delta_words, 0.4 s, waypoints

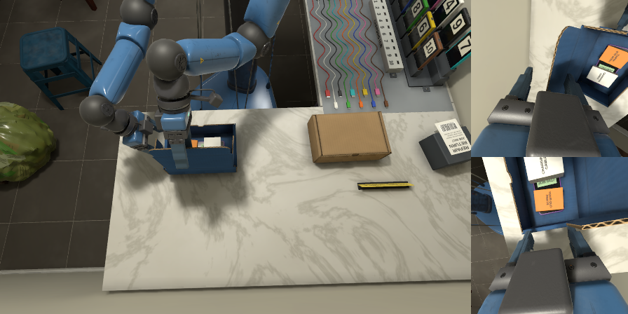R -249 760 299, 41 91 1, 3 -1 -100, 70. L -130 592 199, 2 82 -57, -3 58 82, 66. Base. Camera 857, -1 95 31, 100 1 0

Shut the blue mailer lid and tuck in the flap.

R down 24 away 1 L left 1 down 25 away 8 tipnear 9 close 38 B500500500
